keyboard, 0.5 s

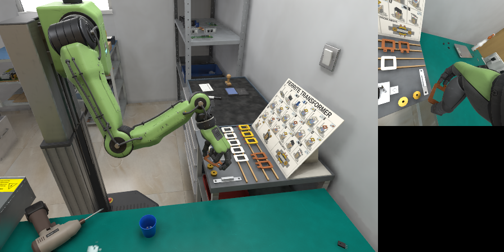R 86 557 639, -17 98 7, 77 18 -62, 60, tips 15 8 124, 23 82 125, 6 82 125, -10 38 61. Base. Camera 1519, 0 54 84, 100 1 0

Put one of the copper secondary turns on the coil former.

> d8 r1 w39 i2 q9 l1 x14
